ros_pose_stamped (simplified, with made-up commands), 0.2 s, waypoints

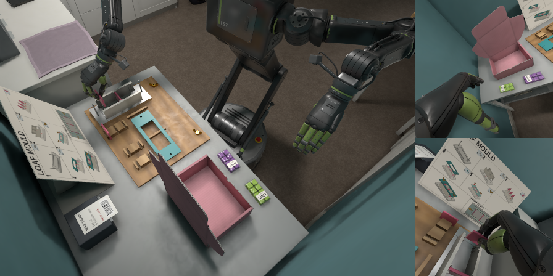R 584 -277 132, 12 -2 -99, 97 -21 12, 1, tips 15 38 124, 24 54 125, 6 55 125, -10 42 56, -22 41 51. L 345 441 289, 0 0 -100, -100 0 0, 96, tips 15 12 123, 21 -106 124, 4 -106 125, -13 -107 122, -28 -104 102. Base. Camera 874 468 942, -43 -31 -85, -63 78 3
right_pose: {position: {x: 0.5836, y: -0.2768, z: 0.1320}, orientation: {x: 0.777, y: 0.627, z: 0.039, w: 0.047}}
right_gripper: {position: 0.0011}
right_thumb: {thumb_x: 0.0148, thumb_y: 0.0382, thumb_z: 0.1238}
right_index: {index_x: 0.0242, index_y: 0.0540, index_z: 0.1252}
right_middle: {middle_x: 0.0058, middle_y: 0.0545, middle_z: 0.1250}
right_ring: {ring_x: -0.0099, ring_y: 0.0423, ring_z: 0.0560}
right_little: {little_x: -0.0217, little_y: 0.0414, little_z: 0.0508}
left_pose: {position: {x: 0.3452, y: 0.4409, z: 0.2890}, orientation: {x: 0.707, y: -0.707, z: 0.000, w: 0.002}}
left_gripper: {position: 0.0960}
left_thumb: {thumb_x: 0.0150, thumb_y: 0.0120, thumb_z: 0.1231}
left_index: {index_x: 0.0211, index_y: -0.1057, index_z: 0.1242}
left_middle: {middle_x: 0.0040, middle_y: -0.1062, middle_z: 0.1253}
left_ring: {ring_x: -0.0125, ring_y: -0.1069, ring_z: 0.1215}
left_little: {little_x: -0.0281, little_y: -0.1044, little_z: 0.1022}
base: {forward: 0.0000, left: 0.0000, turn_left: 0.000}

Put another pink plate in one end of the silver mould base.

right_pose: {position: {x: 0.5839, y: -0.2770, z: 0.1310}, orientation: {x: 0.780, y: 0.623, z: 0.038, w: 0.047}}
right_gripper: {position: 0.0000}
right_thumb: {thumb_x: 0.0169, thumb_y: 0.0527, thumb_z: 0.1184}
right_index: {index_x: 0.0223, index_y: 0.0466, index_z: 0.1224}
right_middle: {middle_x: 0.0054, middle_y: 0.0476, middle_z: 0.1218}
right_ring: {ring_x: -0.0104, ring_y: 0.0418, ring_z: 0.0566}
right_little: {little_x: -0.0210, little_y: 0.0406, little_z: 0.0515}
left_pose: {position: {x: 0.3452, y: 0.4408, z: 0.2891}, orientation: {x: 0.707, y: -0.707, z: 0.000, w: 0.001}}
base: {forward: -0.0001, left: -0.0001, turn_left: 0.000}
